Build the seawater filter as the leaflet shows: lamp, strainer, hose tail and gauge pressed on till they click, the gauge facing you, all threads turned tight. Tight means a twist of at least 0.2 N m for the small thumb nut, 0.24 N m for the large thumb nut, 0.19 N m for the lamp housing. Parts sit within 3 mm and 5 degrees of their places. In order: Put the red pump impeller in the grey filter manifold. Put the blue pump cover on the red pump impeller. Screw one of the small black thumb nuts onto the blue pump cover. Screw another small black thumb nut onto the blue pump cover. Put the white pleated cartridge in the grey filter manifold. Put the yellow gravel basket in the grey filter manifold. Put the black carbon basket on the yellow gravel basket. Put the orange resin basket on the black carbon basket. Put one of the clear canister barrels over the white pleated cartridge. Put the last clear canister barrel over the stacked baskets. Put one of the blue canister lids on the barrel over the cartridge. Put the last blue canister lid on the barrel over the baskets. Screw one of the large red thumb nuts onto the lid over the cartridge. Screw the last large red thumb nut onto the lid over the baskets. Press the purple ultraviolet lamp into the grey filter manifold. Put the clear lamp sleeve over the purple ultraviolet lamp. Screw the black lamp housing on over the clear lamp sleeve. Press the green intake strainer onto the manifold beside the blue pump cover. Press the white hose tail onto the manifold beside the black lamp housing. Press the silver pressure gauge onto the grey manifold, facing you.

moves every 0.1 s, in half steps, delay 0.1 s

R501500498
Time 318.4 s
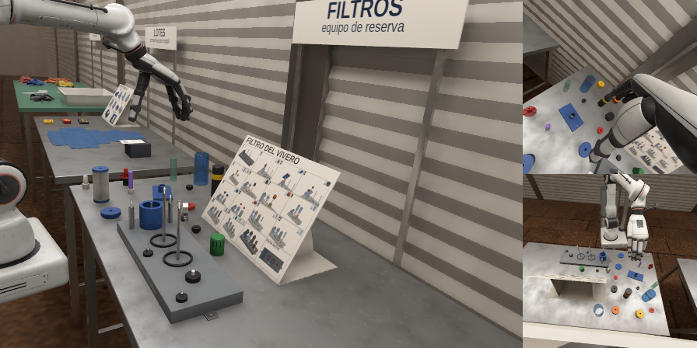C517 R422552553500600500574500567136t521485675i530648677m506649678r482650673l460647646e343495442

hold
Ri501500500m501500500r500485502l500497502
Ri503500500m502500500r501441491l502469509
Rm503500500r502416458l509424494
Ri503501500r503429424l511414454
Rr501468434l507445436
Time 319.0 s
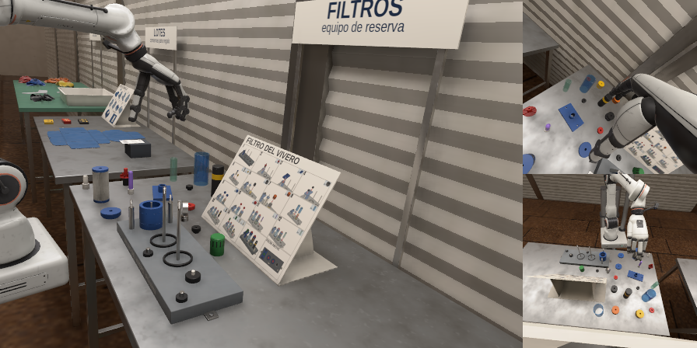C517 R422552553500600500574500567136t521485675i533648677m508649678r484573647l466588650e343495442

Rr501494465l501486451
Rl500502478
Rr501500497l501501492
R501494498
R501484498i500501500l501500498e500486500
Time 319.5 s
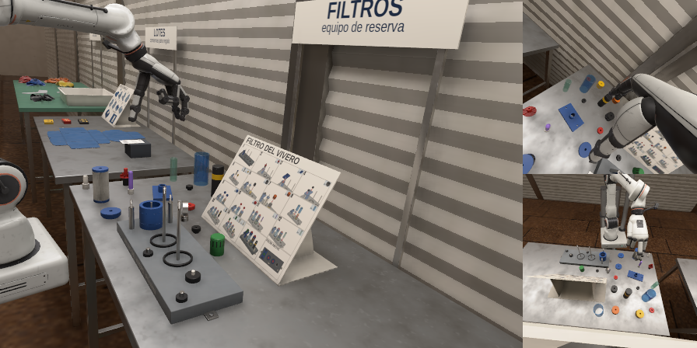C517 R422552553500600500574500567136t521484675i534648677m509649678r486557594l470555586e343495442

R499470497e500470500
R498460499e500460500
R500450500e500458500
R501448498e502458501
R501452498e500458500
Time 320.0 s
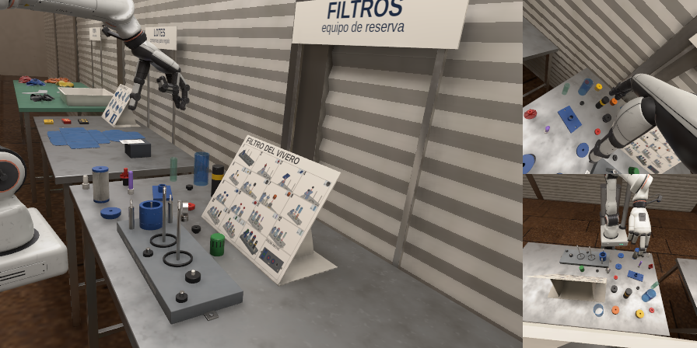C517 R422541553501600500574500567136t521484675i534649677m509649678r486557593l470555585e343488442

R501458498e500458500
R501460498e500458500
R501458498e500458500
R501458498e500458500
R501458498e500458500
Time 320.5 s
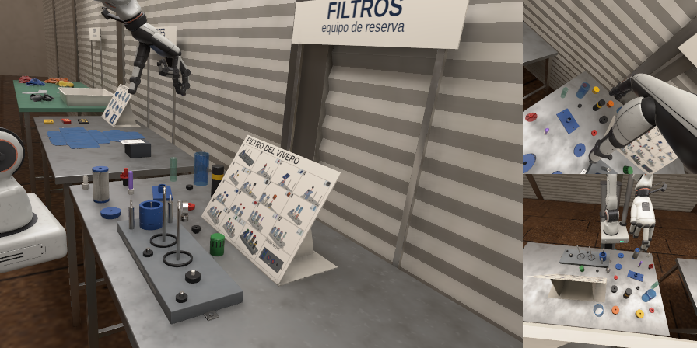C517 R422530553500600500574500567136t521484675i534649677m509649678r486557593l470555585e343476442

R499458497e500458500
R498456499e500458500
R500460500e500458500
R501472498e500460500
R501488498e498476499
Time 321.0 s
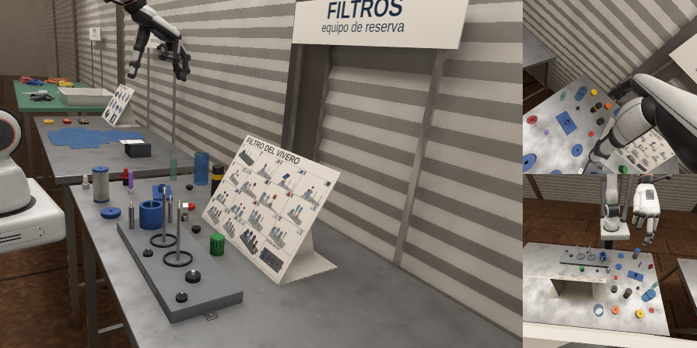C517 R422519553500600500574500567136t521484675i534649677m509649678r486557593l470555585e343465442

hold
hold
hold
hold
hold
B495495494
